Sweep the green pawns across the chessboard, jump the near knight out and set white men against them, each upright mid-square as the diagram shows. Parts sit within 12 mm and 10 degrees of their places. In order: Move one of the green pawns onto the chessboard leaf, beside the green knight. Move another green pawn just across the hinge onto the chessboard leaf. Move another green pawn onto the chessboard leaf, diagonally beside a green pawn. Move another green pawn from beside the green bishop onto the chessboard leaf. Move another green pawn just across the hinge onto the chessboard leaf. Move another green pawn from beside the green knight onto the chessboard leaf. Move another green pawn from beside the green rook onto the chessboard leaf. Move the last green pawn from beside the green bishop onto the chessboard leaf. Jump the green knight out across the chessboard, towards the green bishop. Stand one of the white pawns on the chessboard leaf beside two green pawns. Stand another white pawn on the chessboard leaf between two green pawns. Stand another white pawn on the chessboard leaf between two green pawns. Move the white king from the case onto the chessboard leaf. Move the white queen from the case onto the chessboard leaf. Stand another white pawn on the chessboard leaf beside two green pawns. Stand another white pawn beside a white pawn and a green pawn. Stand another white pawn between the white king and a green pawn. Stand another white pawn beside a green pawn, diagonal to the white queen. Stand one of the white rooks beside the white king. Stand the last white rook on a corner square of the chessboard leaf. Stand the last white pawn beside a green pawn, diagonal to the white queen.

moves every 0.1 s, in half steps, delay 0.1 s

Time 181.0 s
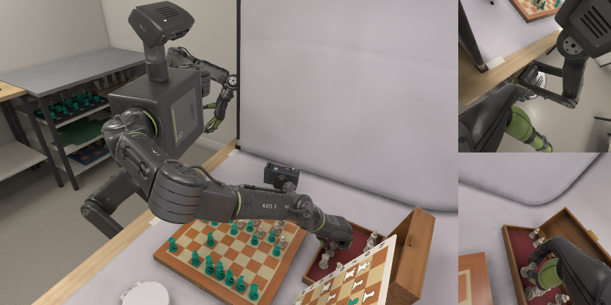C533 R569665383514599502598486517012t515533624i524559625m507560625r490540562l479539556e476587350 L467650552413548510476440576096t515512623i521394624m504394625r487393622l472396602e438591590

R483428512500490500500e475474488
R463430527500478500500
R446440539500470500500
R442448543500466500500m500497499r500501499l500500499
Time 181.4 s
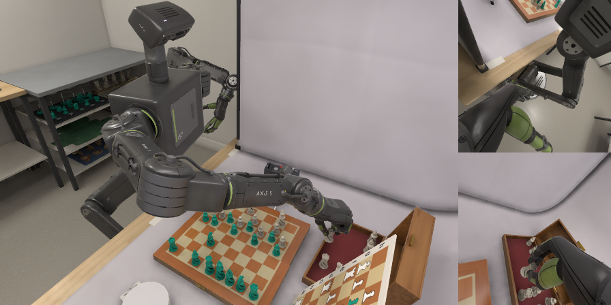C533 R565651386514599503596486524012t515533624i524559625m507560625r490541561l478540555e471581347 L467650552413548510476440576096t515512623i521394624m504394625r487393622l472396602e438592590

R441456545499464502500t500506498r500501498
R442462543501466503500t501507498i499496499m500496498l500501498
R442468543502466501500r499501498
R442474543500464500500e474498490
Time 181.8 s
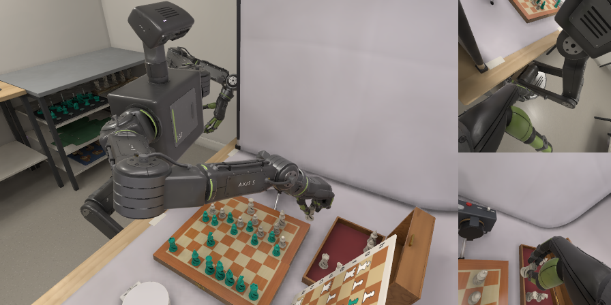C533 R553641396512599506587486547011t515533624i524559625m507560625r490542559l478541554e463578343 L467650552413548510476440576096t515512623i521394624m504394625r487393622l472396602e438592590

R442482543500466500500
R441488545502466501500
R442506543501466503500
R444526542501466503500
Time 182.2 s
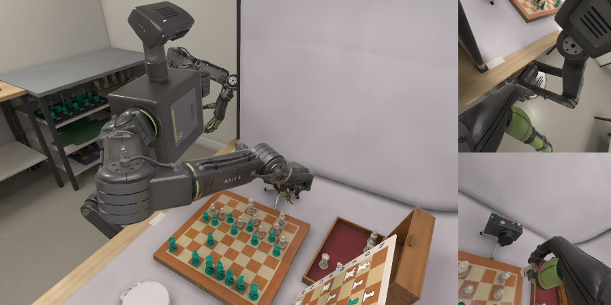C533 R540636405511599509572486568011t515533624i524559626m507560625r490542558l478541553e458579341 L467650552413548510476440576096t515512623i521394624m504394625r487393622l472396602e438592590

R458550533500474500500
R475570519500484500500e511526501
R489574508
R497562501502498501500
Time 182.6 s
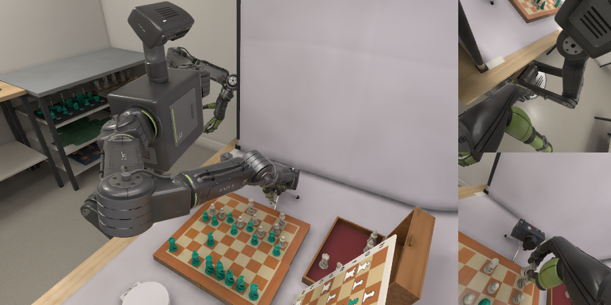C533 R531646413508599511558486581011t515533624i524559626m507560625r490542558l478541553e458585340 L467650552413548510476440576096t515512623i521394624m504394625r487393622l472396602e438592590

R501540498
R501516498
hold
hold
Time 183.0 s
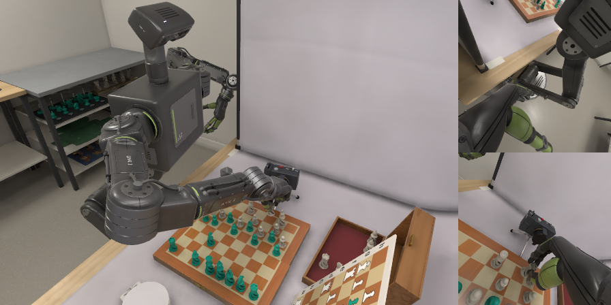C533 R530655413508599512557486581011t515533624i524559626m507560625r490542558l478541553e459589340 L467650552413548510476440576096t515512623i521394624m504394625r487393622l472396602e438592590

R503512499
R504524497
R503528499
R503524499
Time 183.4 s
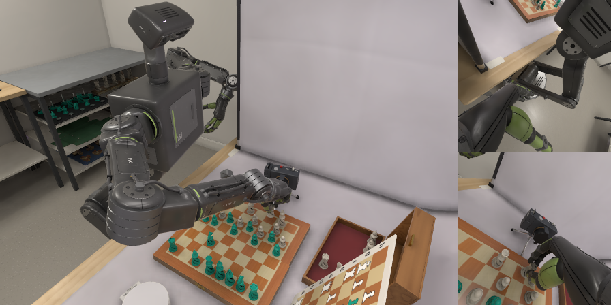C533 R530658413508599512557486581011t515533624i524559626m507560625r490542558l478541553e460590340 L467650552413548510476440576096t515512623i521394624m504394625r487393622l472396602e438592590

R501520498
R501512498t500505499i500497499m499497499
R501506498t500502500i500499500m500499500
Rt500499500i500501500m500501500
